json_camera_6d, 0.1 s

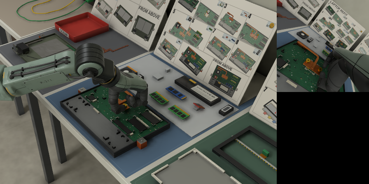R -31 52 1245, 2 81 58, 79 -37 48, 6, tips 22 38 129, 24 75 131, 8 52 90, -13 48 80. Base. Camera 790, -3 -81 -58
{"arm": {"position": [-0.031, 0.052, 1.245], "rotation": [-0.608, -0.452, 0.652, 0.793, -0.370, 0.484], "gripper": 0.006, "thumb": [0.022, 0.038, 0.129], "index": [0.024, 0.075, 0.131], "middle": [0.008, 0.052, 0.090], "ring": [-0.013, 0.048, 0.080]}, "base": [0.000, 0.000, 0.000]}

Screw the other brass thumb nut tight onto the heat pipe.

{"arm": {"position": [-0.026, 0.049, 1.251], "rotation": [-0.609, -0.452, 0.652, 0.793, -0.368, 0.485], "gripper": 0.005, "thumb": [0.022, 0.039, 0.129], "index": [0.023, 0.073, 0.131], "middle": [0.008, 0.052, 0.089], "ring": [-0.013, 0.048, 0.079]}, "base": [0.000, 0.000, 0.000]}
